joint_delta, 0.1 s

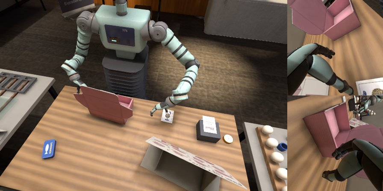R joints 2 23 -4 125 73 -91 -42, 397 -197 881, 49 -8 -87, 15 99 0, 42, tips 13 12 105, 17 66 106, 4 67 105. L joints 16 58 -12 100 111 -86 -27, 420 328 883, -1 3 -100, -37 93 3, 81, tips 12 10 103, 17 -89 104, 4 -90 105. Torso joints 291. Base. Camera 943 298 1689, -62 -9 -78, -19 98 4

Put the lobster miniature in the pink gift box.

R501501500500501499502499t500500500i500500500m500500500 L464530533471604415364500t500500500i500500500m500500500 T499 B500500500
